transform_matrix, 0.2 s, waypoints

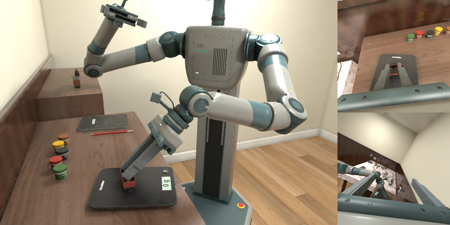R 500 -217 449, 72 69 -7, 68 -66 32, 128. L 823 -15 64, 48 -54 -69, -75 -67 0, 27. Camera 1275 323 436, -85 -40 -35, -43 90 0
right matrix: -0.171 0.675 0.717 0.500 0.280 -0.665 0.693 -0.217 0.945 0.319 -0.075 0.449; gripper: 0.128
left matrix: 0.462 -0.746 0.480 0.823 -0.513 -0.666 -0.541 -0.015 0.723 0.004 -0.691 0.064; gripper: 0.027

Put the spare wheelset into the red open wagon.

right matrix: -0.172 0.675 0.718 0.500 0.281 -0.665 0.692 -0.217 0.944 0.321 -0.075 0.449
left matrix: 0.462 -0.746 0.480 0.823 -0.514 -0.666 -0.540 -0.015 0.723 0.003 -0.691 0.059; gripper: 0.023
